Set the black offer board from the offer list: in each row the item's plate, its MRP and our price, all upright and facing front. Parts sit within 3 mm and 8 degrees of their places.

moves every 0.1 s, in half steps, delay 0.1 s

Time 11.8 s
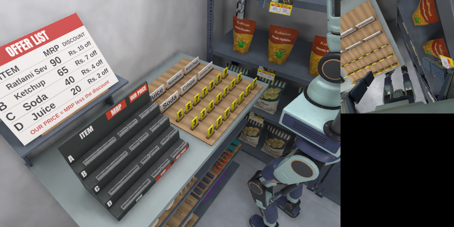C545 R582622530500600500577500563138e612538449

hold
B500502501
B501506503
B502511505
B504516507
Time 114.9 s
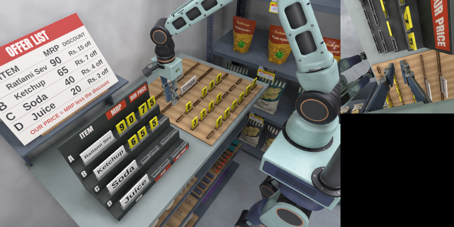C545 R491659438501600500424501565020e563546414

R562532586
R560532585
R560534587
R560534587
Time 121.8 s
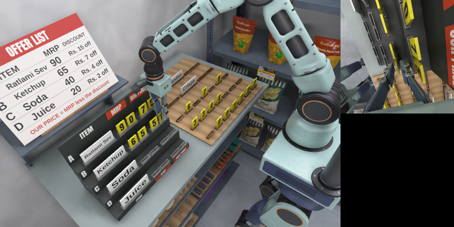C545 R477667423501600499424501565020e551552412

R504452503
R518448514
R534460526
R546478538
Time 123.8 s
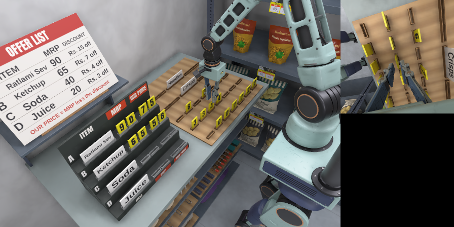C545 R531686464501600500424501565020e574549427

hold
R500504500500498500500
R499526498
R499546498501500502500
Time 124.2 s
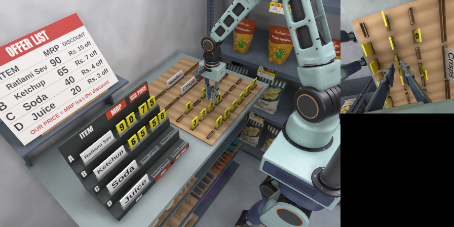C545 R531687464501600500424501565020e574549427

R499546498
R500534500500500500480
R500518500
R500506500
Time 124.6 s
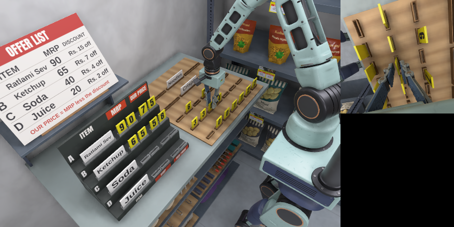C545 R531696463501600500424501565014e570554432

hold
R500500500
hold
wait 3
R500460500
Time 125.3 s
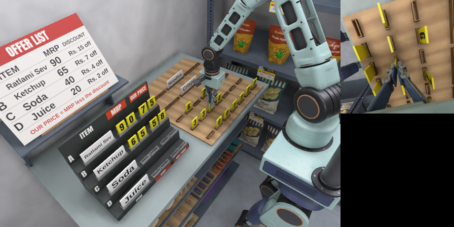C545 R531696463501600500424501565004e570554432

R499418498
R490402487
R475410474
R457422456
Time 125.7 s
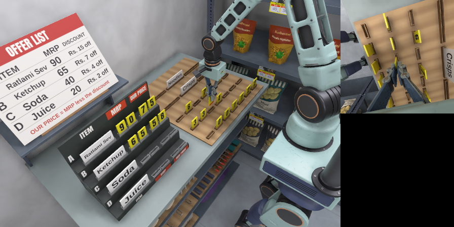C545 R530679462500600500424500565004e576545421

R445436440
R436456429
R429472423
R426482418
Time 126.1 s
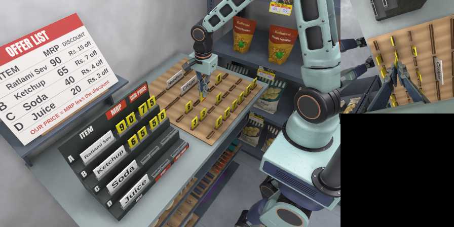C545 R517667448501600500424501565004e574541412

R426490418
R426496418499500503500
R425498416
R426498418
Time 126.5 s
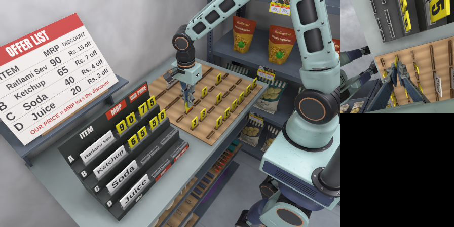C545 R500665430501600500424500565004e566543408

R427500419
R427502419
R425504416
R426504418
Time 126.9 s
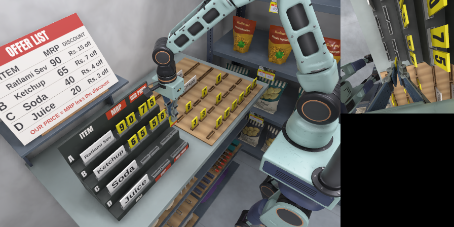C545 R484665412501600500424500565004e555547406

R428506417
R426508418
R430512420
R444516436
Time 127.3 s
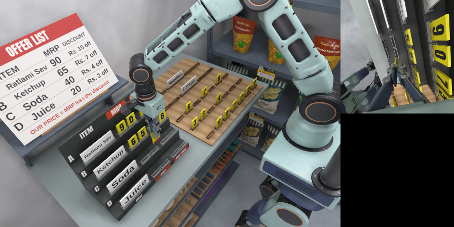C545 R467666393501600500424500565004e541555400

R459516455
R479510479
R495504494
hold
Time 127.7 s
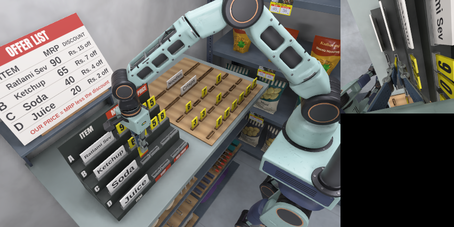C545 R460669385501600501424500565004e536559398

R501498502498500501500
hold
R500500500
R500504500
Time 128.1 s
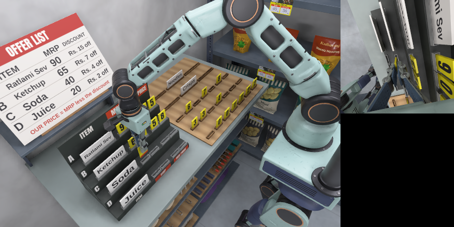C545 R460669385500600500424500565004e537558398

R500522500502502499500
R500542500501502497500
R499542498
R500530500
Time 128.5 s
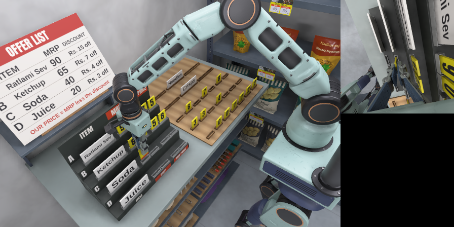C545 R460675385501600500424501565004e533561398

R502518499
R500512500500500500514
R500506500
hold
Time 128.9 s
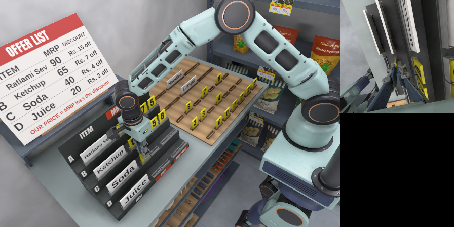C545 R460679385501600500424501565013e532563399

hold
hold
hold
hold
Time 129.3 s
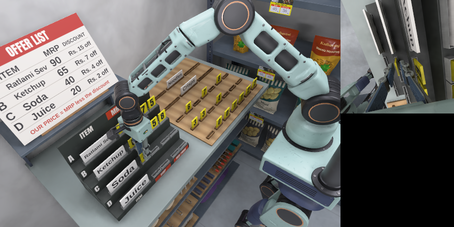C545 R460679385501600500424501565020e532563399

hold
R500476500
R504452503
R518446516
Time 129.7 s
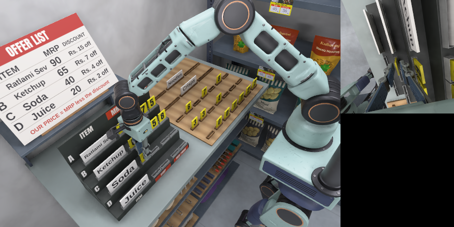C545 R460676385501600500424501565020e534560398

R538456529
R558470544
R573486552
R584502558
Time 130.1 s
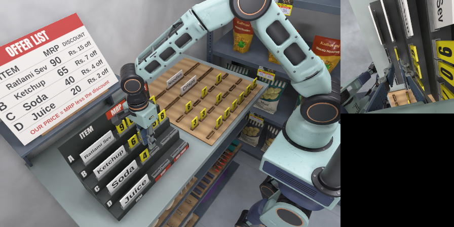C545 R468668391501600500424501565020e543554400

R588512560
R591516563
R588518560
R588522560
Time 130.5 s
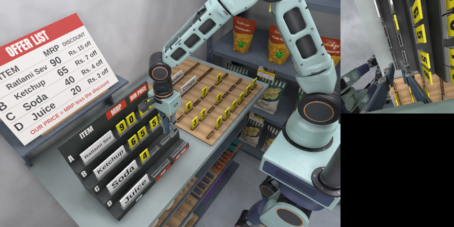C545 R490670406501600500424501565020e559544404

R588526560502498499500
R591528561
R590528560
R587528559
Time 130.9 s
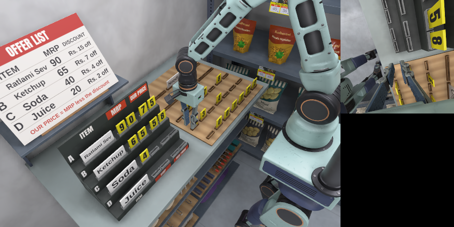C545 R510676419500600500424500565020e569541406

R585528560
R583530559
R576528553
R562526544500500500500
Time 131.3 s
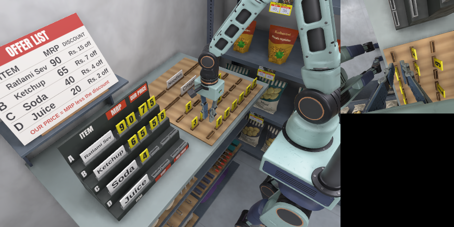C545 R528682432500600500424501565020e575541411

R547522533
R526512517
hold
R500500500
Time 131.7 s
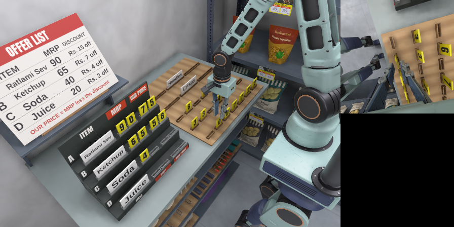C545 R537686437500600499424500565020e577541413

hold
hold
hold
R499524498
